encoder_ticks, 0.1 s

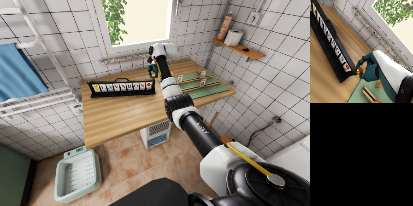R joints 64 15 53 19 -80 -17, 699 -350 126, 0 0 -100, 99 16 0, 3, tips 2 33 125, 27 58 126, 7 45 69, -10 41 62, -22 41 56. Torso joints 328. Base. Camera 91 -41 570, 62 -33 -72, -45 -89 2
2780,2215,2653,2264,1141,1851,3,2,33,125,27,58,126,7,45,69,-10,41,62,-22,41,56,328,0,0,2048

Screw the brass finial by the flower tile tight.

2780,2215,2653,2263,1141,1851,0,13,40,122,21,51,122,7,45,69,-10,41,62,-21,41,55,328,0,0,2048
